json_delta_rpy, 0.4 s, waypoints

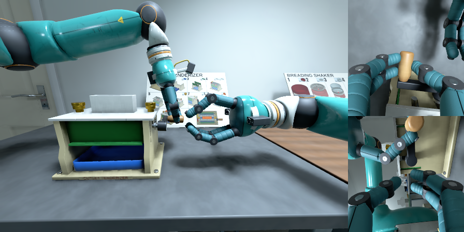R 422 129 117, -50 86 -8, 4 -7 -100, 13, tips 0 -16 145, 12 15 146, -12 15 146. L 472 199 107, 15 -20 -97, -82 -57 -1, 15, tips 0 16 145, 12 -15 146, -12 -18 144. Base. Head 29 14. Camera 189 46 188, 85 47 -24, 49 -87 0

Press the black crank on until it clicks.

{"right": {"position": {"x": -7.2, "y": 17.9, "z": -1.1}, "grip": 0.10, "thumb": {"thumb_x": 0.0, "thumb_y": -0.1, "thumb_z": -0.5}, "index": {"index_x": 0.0, "index_y": -0.2, "index_z": -0.3}, "middle": {"middle_x": 0.0, "middle_y": -0.8, "middle_z": -0.6}}, "left": {"position": {"x": -2.9, "y": 5.1, "z": -0.1}, "rotation": {"roll": 0.0, "pitch": 0.1, "yaw": 0.0}, "grip": 0.00, "thumb": {"thumb_x": 0.0, "thumb_y": -22.0, "thumb_z": -11.0}, "index": {"index_x": 0.0, "index_y": 25.5, "index_z": -12.0}, "middle": {"middle_x": 0.0, "middle_y": 14.0, "middle_z": -6.0}}, "base": {"forward": 0.0, "left": -0.1, "turn_left": 0.0}}
